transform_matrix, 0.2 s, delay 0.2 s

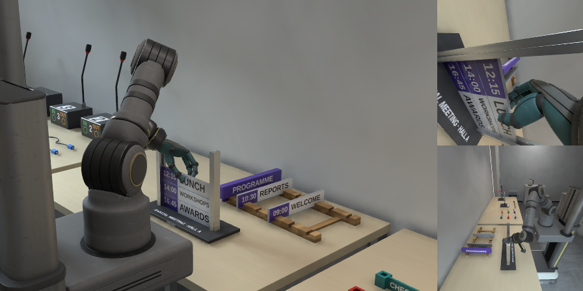R 431 233 125, -2 -60 -80, 100 -2 0, 17, tips 13 24 105, 20 54 105, 6 54 105. Base. Camera -556 -958 698, 65 70 -30, 74 -68 1
matrix: 0.017 1.000 -0.017 0.431 0.798 -0.024 -0.602 0.233 -0.603 -0.003 -0.798 0.125; gripper: 0.017; thumb: 0.013 0.024 0.105; index: 0.020 0.054 0.105; middle: 0.006 0.054 0.105
base: 0.000 0.000 0.000

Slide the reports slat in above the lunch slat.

matrix: -0.120 0.990 0.078 0.441 0.800 0.143 -0.583 0.235 -0.588 -0.008 -0.809 0.211; gripper: 0.018; thumb: 0.012 0.025 0.105; middle: 0.006 0.055 0.105
